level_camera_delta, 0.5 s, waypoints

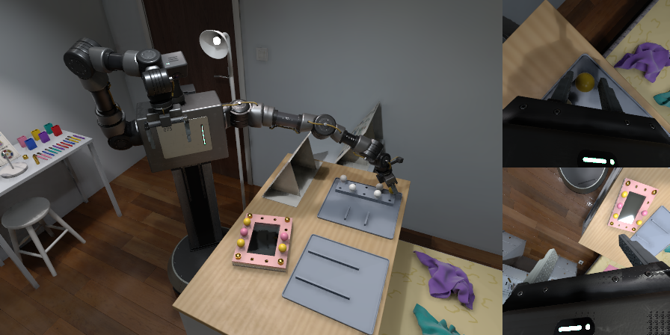R -307 548 933, 0 100 0, 96 0 27, 110. L 631 1042 1208, 48 88 2, 6 0 -100, 45. Base. Camera 1100, -4 59 81, 100 6 0

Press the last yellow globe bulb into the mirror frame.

R500500500 L499513500501500500478 B500500500
